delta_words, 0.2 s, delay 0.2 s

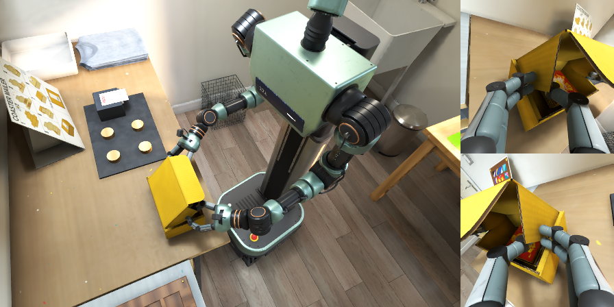R -146 926 576, -50 33 -80, -74 32 59, 4, tips 0 -9 145, 12 11 145, -12 13 147. L -63 924 387, -93 33 18, 7 -32 95, 4, tips 0 10 144, 12 -9 145, -12 -13 147. Base. Camera 1028, 6 82 58, 100 -7 0

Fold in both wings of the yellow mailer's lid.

R right 1 up 3 near 2 ccw 1 tipright 1 open 2t500499499i500500500m500500500 L left 3 down 6 away 2 tipaway 1 cw 1 tipright 1 close 4t500486494i500511496m500516494 B500500500
